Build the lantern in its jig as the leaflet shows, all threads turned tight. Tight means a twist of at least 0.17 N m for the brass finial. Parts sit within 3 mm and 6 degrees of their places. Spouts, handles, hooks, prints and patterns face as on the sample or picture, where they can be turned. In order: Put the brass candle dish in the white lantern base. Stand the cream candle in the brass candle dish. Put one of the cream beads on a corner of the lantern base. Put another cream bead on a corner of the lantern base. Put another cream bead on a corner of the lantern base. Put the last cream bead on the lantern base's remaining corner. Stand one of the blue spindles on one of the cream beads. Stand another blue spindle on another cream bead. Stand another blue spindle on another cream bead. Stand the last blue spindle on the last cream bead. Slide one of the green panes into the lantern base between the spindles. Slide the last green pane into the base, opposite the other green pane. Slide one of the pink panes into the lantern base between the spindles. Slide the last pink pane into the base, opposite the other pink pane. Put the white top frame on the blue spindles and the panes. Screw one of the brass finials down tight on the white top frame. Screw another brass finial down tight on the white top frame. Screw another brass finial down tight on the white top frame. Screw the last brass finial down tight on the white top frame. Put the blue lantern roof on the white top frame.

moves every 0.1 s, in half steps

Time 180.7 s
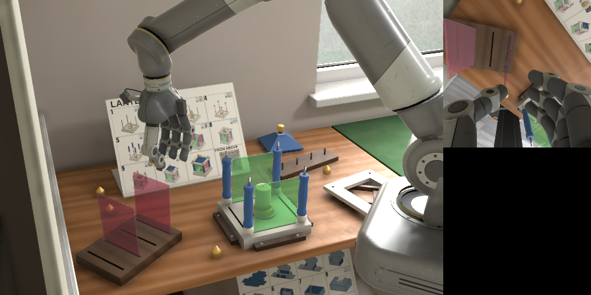C526 R463642530504600506548492588031t500472676i530526678m500526678r470526678e543529488

R436546504500524502500
R458538502500514502500
R476524503500508502500
R490510502
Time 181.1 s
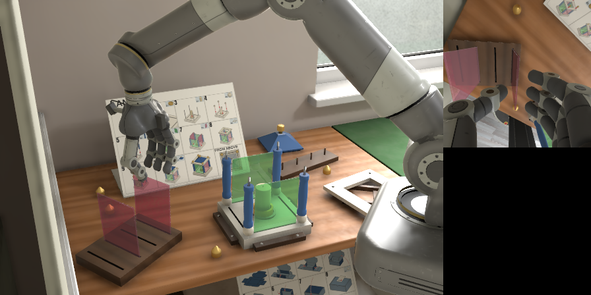C526 R455649531505600506557492582031t500472676i530526678m500526678r470526678e533538490

hold
R502500500
hold
Rt500504500i500497500m500495499r500496500
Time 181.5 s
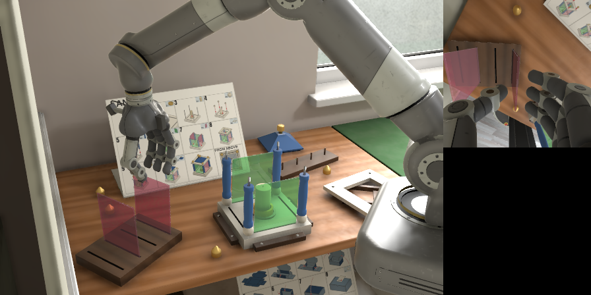C526 R455649531505600506556492582031t500472676i530526678m500526678r470526678e533538490

R500506500t500505500i500496500m500494499
R502516502500500502500t500505500r500496500
R503528504t500505500i500496500m500495500r500496500
R503532504t500505500i500496500m500496500r500496500
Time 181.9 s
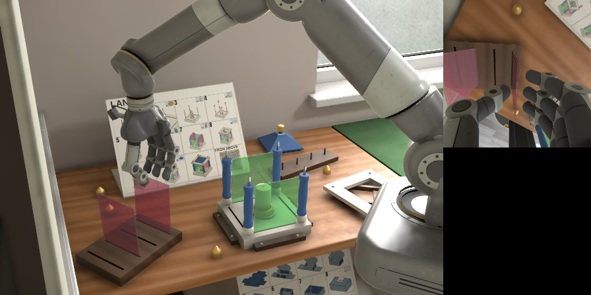C526 R455653531504600506556493582020t500477676i530522678m500520678r470522678e532539490

R502530502t500505500i500496500m500496500r500496500
R500520502t500505500i500496500m500496500r500496500
R500510500t500505500i500496500m500496500r500496500
R500502500t500505500i500496500m500496500r500496500
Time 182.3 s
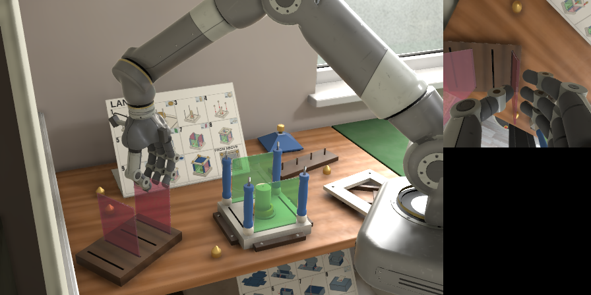C526 R455658532504600506557493582009t500483676i530517678m500515678r470516678e531541491

Rt500505500i500496500m500496500r500496500
Rt500505500i500496500m500496500r500496500
Rt500505500i500496500m500496500r500496500
Rt500502500i500496500m500499500r500495500
Rt500499500i500496500m500501500r500495500
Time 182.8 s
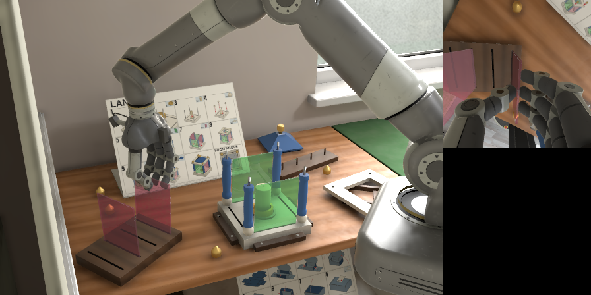C526 R455657532504600506556493582001t500487676i530512678m500512678r470511678e531540491

Rt500502499i500501500m500499500r500500499
Rt500509496i500498498m500495498r500498498
Rt500517492i500495497m500491497r500495497
Rt500520490i500491496m500490495r500491496
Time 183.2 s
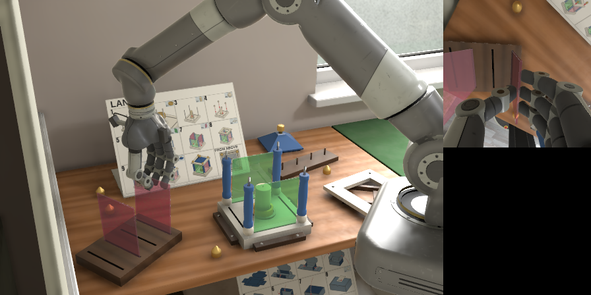C526 R455657532504600506556493582000t500489675i530512677m500511678r470511677e531540491

Rm500490496
R500498500t500517492
R500486502m500490496r500491497
R502472502
R504456501
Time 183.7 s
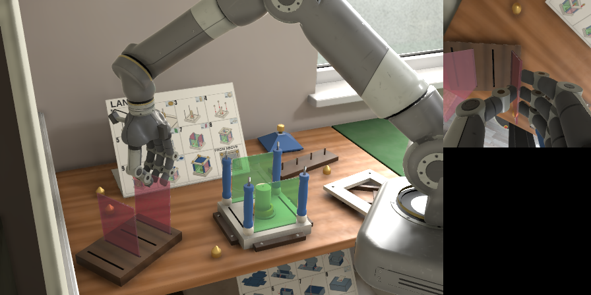C526 R455654532503600506556493582000t500489675i530511677m500511678r470511677e532539491

R506444501498502500500
R517424503500506500500
R532412506502510500500
R548406505502516498500
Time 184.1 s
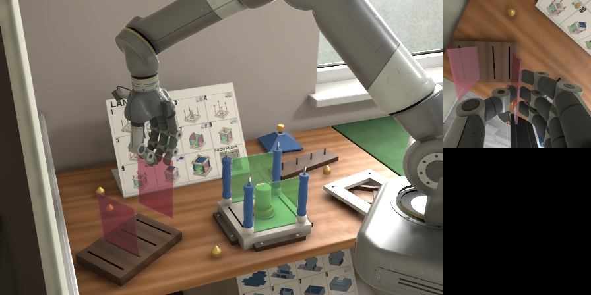C526 R459639533503600507560493580000t500489675i530511677m500511678r470511678e539532488

R558408505500520498500
R565414508500522498500e560458486
R573418510501524496500
R579426509501526496500
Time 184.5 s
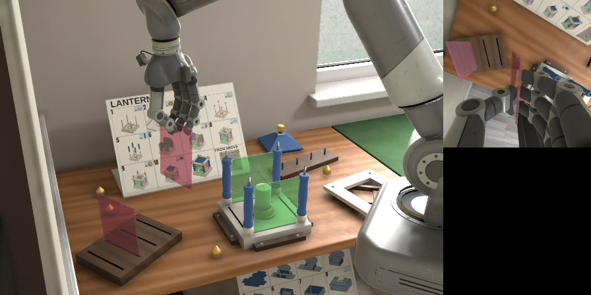C526 R473620534505600507572492569000t500489675i530511677m500511678r470511678e552523483

R583430508501528496500
R589440509501530496500
R596456512501532496500
R600486511501534496500
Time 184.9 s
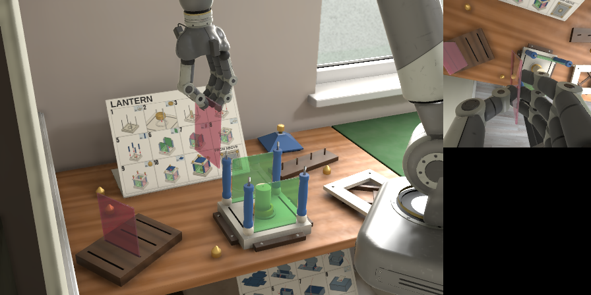C526 R493607536508599506585490551000t500489675i530511677m500511678r470511678e567515478

R594518510501532496500
R560554507499520496500
R523578504499508496500
R502590502
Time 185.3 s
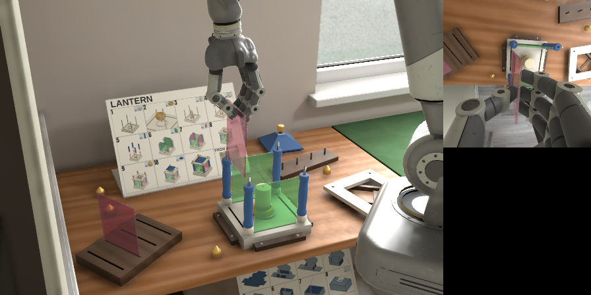C526 R506614537510599505592489537000t500489675i530511677m500511678r470511678e572514477

R500588500
R502586500
R500586500
R498586498
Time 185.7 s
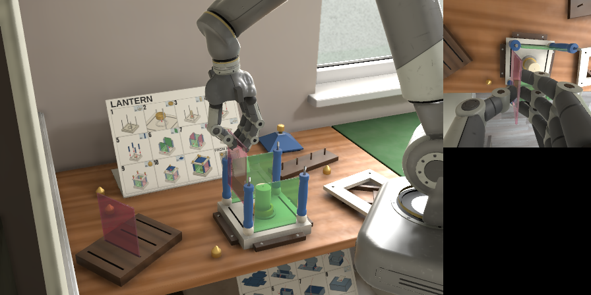C526 R506636538512599505592487537000t500489675i530511677m500511678r470511678e564517481

R500578498
R500556500
R500534500
R500514500
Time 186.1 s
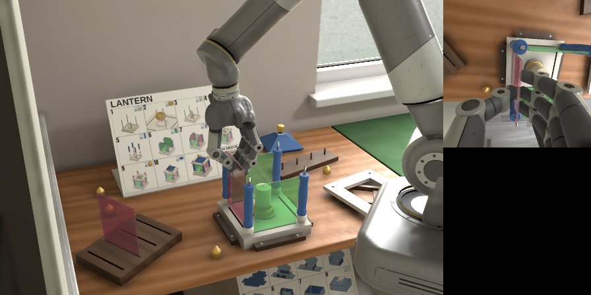C526 R506650538512599505592487537000t500489675i530511677m500511678r470511678e558520484

hold
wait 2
R500500500
hold
hold
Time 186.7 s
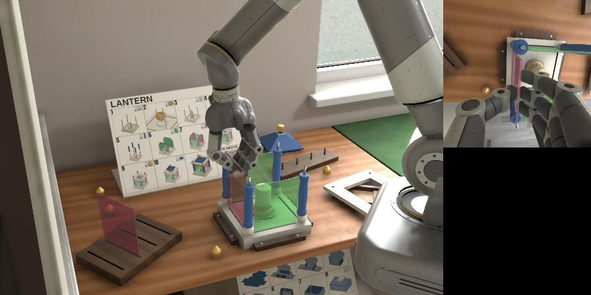C526 R506650538511599505592488537000t500489675i530511677m500511678r470511678e558520484

R504504501
R506508501
R504510501
R502510502
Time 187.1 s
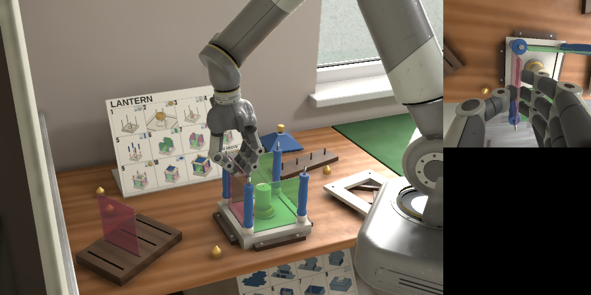C526 R507652538511599505592487537000t500489675i530511677m500511678r470511678e557521484

R500508500
R500506500
R500504500
hold
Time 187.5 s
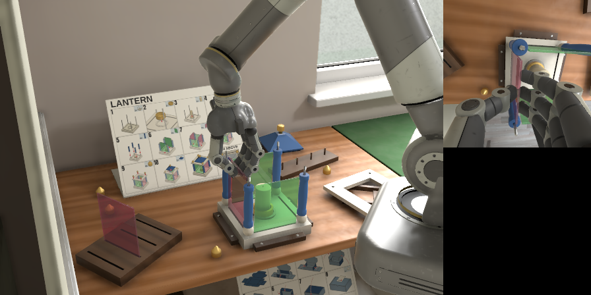C526 R507653538511599505592487537000t500489675i530511677m500511678r470511678e557521485

hold
hold
R500508500
R498518500
R498522500
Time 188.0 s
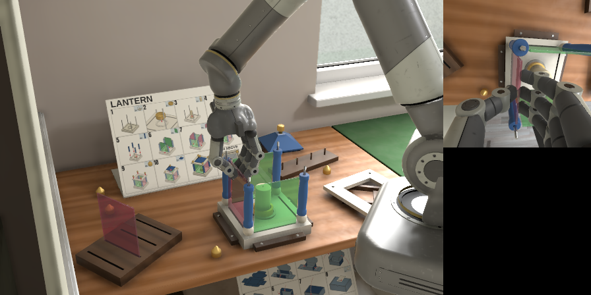C526 R507655538512599505592487537000t500489675i530511677m500511678r470511678e555522486

R498516500
R500508500
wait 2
R500500500t500508497i500496499m500494498r500495498
Rt500499500i500499500m500499500r500499500
Rt500499500i500502500m500502500r500502500
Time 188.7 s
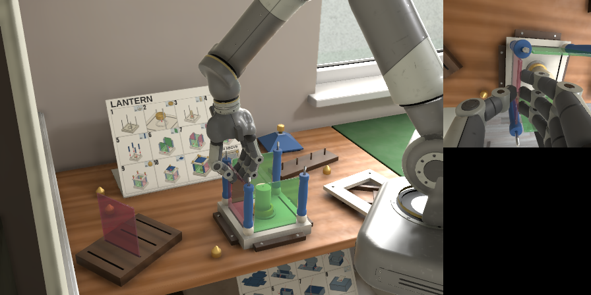C526 R507657538511599505592487537000t500489675i530512677m500511678r470511678e554523486

R502502500t500498500i500503500m500503500r500503500
Rt500497500i500504500m500504500r500504500
Rt500491500i500508500m500508500r500508500
Rt500485500i500512500m500512500r500512500
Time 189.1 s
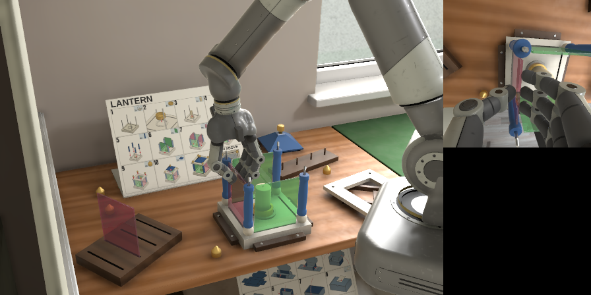C526 R507657538511599505592487537005t500486676i530515677m500514678r470514678e554523486

Ri500510500
hold
Rt500496500
R498496500
